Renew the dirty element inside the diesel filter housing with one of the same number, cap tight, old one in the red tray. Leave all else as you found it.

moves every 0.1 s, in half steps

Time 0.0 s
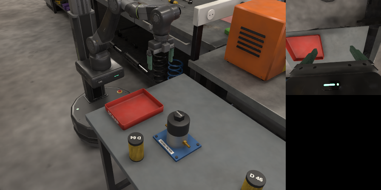C538 R516655505500600500583500556110e466605583

R498498502
R498494502
R500484502e500486498
R500470502e500470498
R498456502e500460498
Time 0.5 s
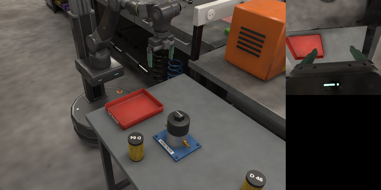C538 R516650506500600500583500556110e466601583

R498446502e502460498
R498448502e502460498
R500456502e502460498
R500458500e500460498
R498456500e500460498
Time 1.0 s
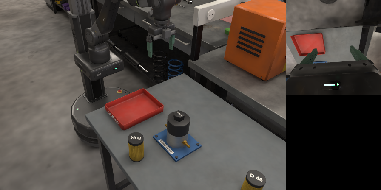C538 R516637505500600500583500556110e466590583

R498458502e500460500
R498458502e500460500
R500458502e500460498
R500460502e500460498
R500468502e500460500
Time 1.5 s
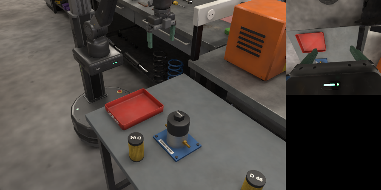C538 R516626505500600500583500556110e466578583

R498480502e500472500
hold
hold
hold
hold
hold
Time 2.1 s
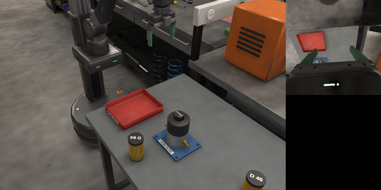C538 R516625505500600500583500556110e466575583

B502500499
B510499498
B521498496
B532497493
B541496491
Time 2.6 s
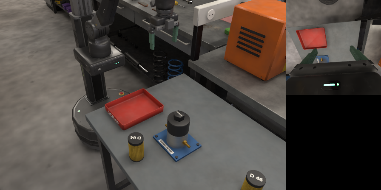C538 R519624495500600500583500555110e469575575

B549496489
B555495488
B560494486
B564493485
B566493485
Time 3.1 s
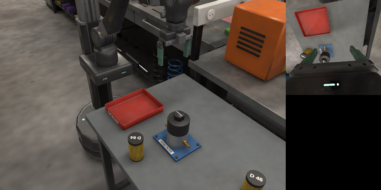C538 R526625461500600500586500551110e481575545

B566494486
B564494486
B560494487
B554495488
B546496489
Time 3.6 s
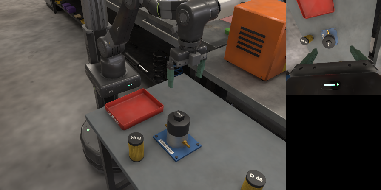C538 R533625426500600500589500546110e491575512

B538496491
B529497494
B519498496
hold
hold
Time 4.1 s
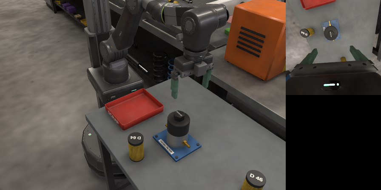C538 R534625414500600500589500545110e495574498

hold
hold
hold
hold
hold
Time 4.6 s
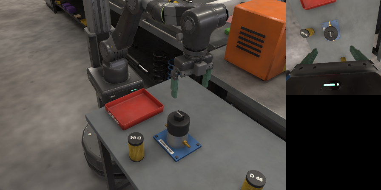C538 R534625415500600500589500545110e495575498

R497502503500512500500
R495506503500526500500
R493512505500548500500
R490516506500570500500
R487522505500588500500
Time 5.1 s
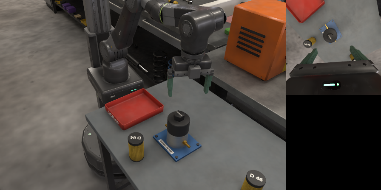C538 R533628415500600500600500502110e494574499

R487524505500598500500
R486524507500600500500
R486524509500600500500
R486524507500602500500
R486526507500602500500
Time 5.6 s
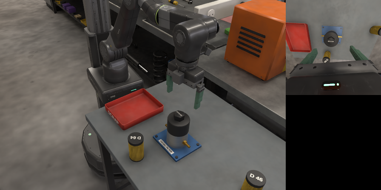C538 R529635417500600501559501419110e492571501

R488526508498602500500
R488524508498602500500
R486524507500600500500
R486524507500600500500
R488522508500592500500
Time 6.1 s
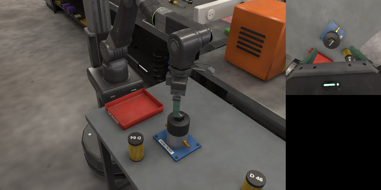C538 R526643418500600500468500405110e490570503

R488520506500580500500
R491514504500558500500
R493506503500536500500
R497502503500516500500
hold
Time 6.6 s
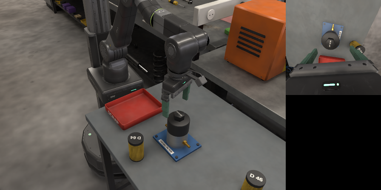C538 R524646419500600500434500425110e489569503

hold
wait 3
R497496503
hold
hold
hold
